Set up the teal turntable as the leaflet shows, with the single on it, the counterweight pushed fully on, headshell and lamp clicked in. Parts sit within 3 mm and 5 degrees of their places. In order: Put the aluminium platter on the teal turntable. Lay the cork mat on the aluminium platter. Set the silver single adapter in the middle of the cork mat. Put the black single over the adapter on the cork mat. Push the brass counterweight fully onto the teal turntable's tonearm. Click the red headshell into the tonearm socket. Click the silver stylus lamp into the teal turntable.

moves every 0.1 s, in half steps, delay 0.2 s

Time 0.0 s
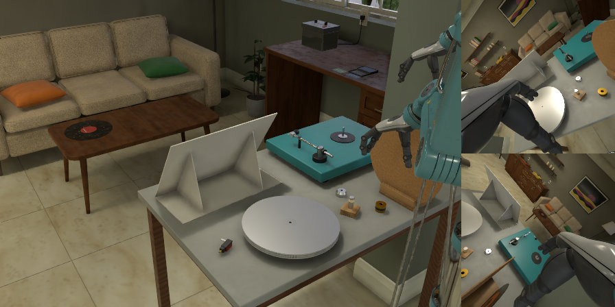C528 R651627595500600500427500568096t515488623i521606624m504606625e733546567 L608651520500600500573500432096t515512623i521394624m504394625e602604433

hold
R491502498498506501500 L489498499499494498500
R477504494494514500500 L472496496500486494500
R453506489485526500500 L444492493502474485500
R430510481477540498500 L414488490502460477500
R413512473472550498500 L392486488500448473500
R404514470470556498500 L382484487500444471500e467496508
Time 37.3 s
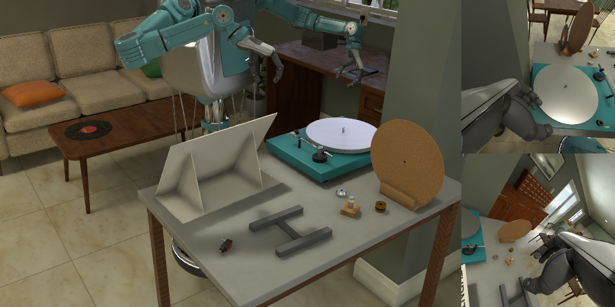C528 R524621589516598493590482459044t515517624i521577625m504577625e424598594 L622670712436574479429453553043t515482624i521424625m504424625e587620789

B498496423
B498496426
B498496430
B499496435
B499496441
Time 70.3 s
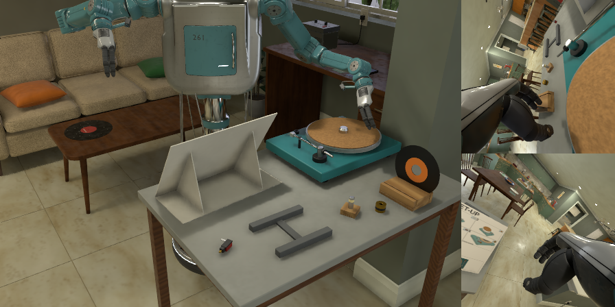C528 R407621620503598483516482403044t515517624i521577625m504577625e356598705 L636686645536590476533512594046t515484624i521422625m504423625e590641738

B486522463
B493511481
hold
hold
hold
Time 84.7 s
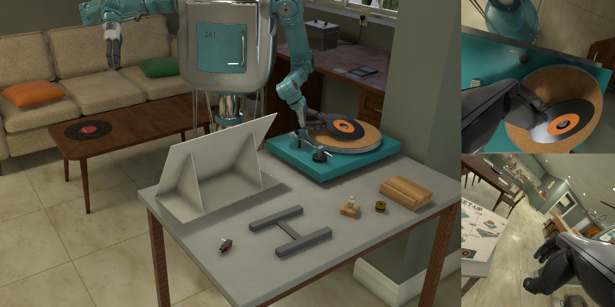C528 R407621635501598483505483402044t515517624i521577625m504577625e366598726 L596697673596526502527404494000t518462624i526451625m504449625e579653732

hold
L500502500
L502504499499502502500
L502506499500502513500
L502506501500500521500
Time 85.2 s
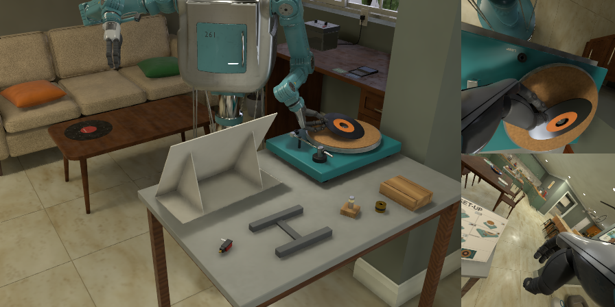C528 R407621635501598483505482402044t515517624i521577625m504577625e366598726 L596697673597524502524403493000t518462624i526452625m504449625e579653732

L502508501498500530500
L501508502500500535500
L502506499500500529500
L502504499500500521500
hold
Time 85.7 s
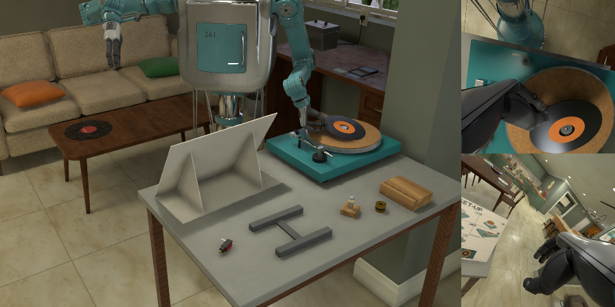C528 R407621635501598482505482402044t515517624i521577625m504577625e366598726 L596699673588547502547412493000t518461624i526451625m504449625e581651735

hold
hold
L500502500499498504500t503484494i493514494m500505498
L500500500498496507500t501494498i498504498m500502499
L502498499495492512500t500501500i499500500m500499500e505496503
L501498498494488516500t500501500i500499500e517492501
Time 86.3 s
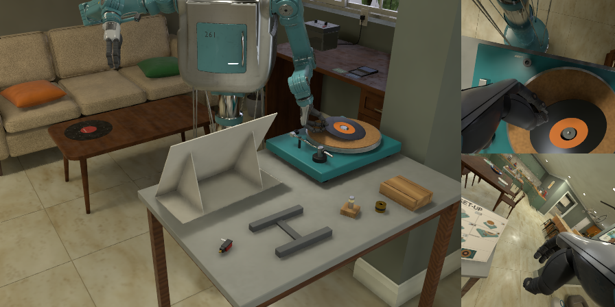C528 R407621635501598483505483402044t515517624i521577625m504577625e366598726 L596700673585553502553415495000t518462624i527451625m504449625e582651735

L503498497493486519500t500502500i500499500m500498500
L504498499494486521500t500502500i500498500m500497500
L504500501495488524500t499505499i500492499m500493499
L506500500496492528500t498511500i498485499m500489500
L508502500495496533500t498508500i497487499
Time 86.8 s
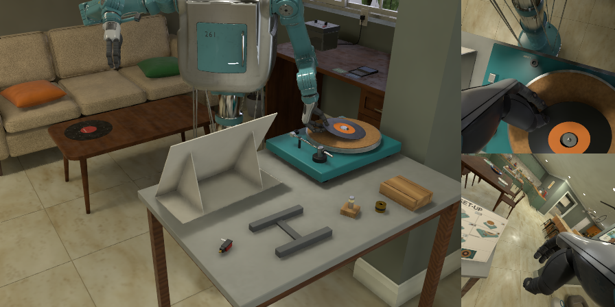C528 R407621635501598483505482402044t515517624i521577625m504577625e366598726 L596700673577564507564423505003t518465625i527448626m504446625e583650736

L508504500495498535500t498503500i496493500
L504502501496500530500t499499500i497499501
L498500501497500524500i497501501
L489490499497500518500
L484478496497500511500
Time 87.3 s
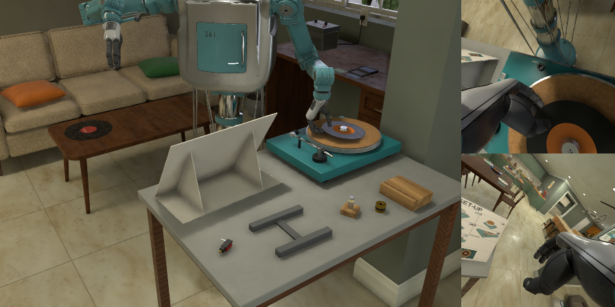C528 R407621635501598483505483402044t515517624i521577625m504577625e366598726 L597701673554584507584446510023t516473624i523434626m504435626e585648738

L484458494496496509500
L494444493496492507500e525490499
L520444484490478501500e525490499
L548454473481464493500
L572470462475450486500
